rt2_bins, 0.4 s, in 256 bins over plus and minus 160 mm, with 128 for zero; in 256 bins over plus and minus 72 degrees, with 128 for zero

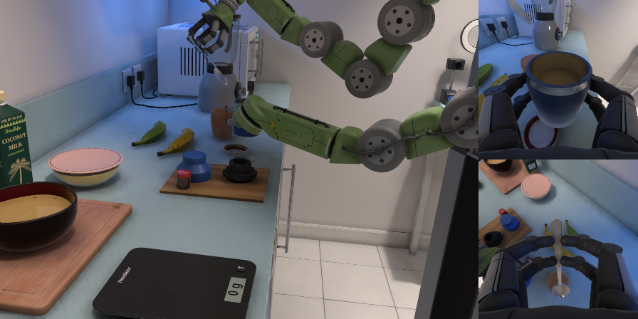R 558 -500 282, 59 29 -75, 44 -90 0, 7, tips 18 -12 130, 18 11 130, -18 10 130, -18 -10 131. L 423 -406 102, -17 -95 -27, -98 17 0, 76, tips 19 46 146, 18 -46 146, -18 -47 147, -18 48 147. Base. Camera 745 843 437, -22 -91 -34, -97 22 4

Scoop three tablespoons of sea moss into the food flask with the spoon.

0 128 128 128 129 127 128 255 128 128 128 128 128 128 128 128 128 128 128 128 120 101 110 128 128 128 131 128 128 128 128 128 128 128 128 128 128 128 128 128 128 128
